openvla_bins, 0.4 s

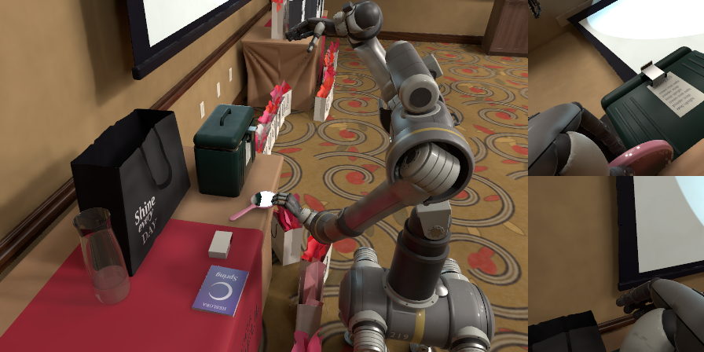R 103 -396 1135, -71 70 4, -59 -63 50, 81, tips 13 -10 103, 18 89 104, 3 90 105, -11 90 102, -24 88 86. L 47 95 1535, -87 -5 49, 19 88 44, 6, tips 13 -27 104, 17 -46 105, 5 -46 105, -10 -46 103, -23 -43 92. Camera 1669, 1 -84 -54

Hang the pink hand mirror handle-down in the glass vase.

128 128 128 128 128 128 255 128 128 128 128 128 128 128 128 128 128 128 128 128 128 128 125 93 100 149 118 138 0 128 129 129 127 130 127 127 129 128 128 128 128 128 128 128
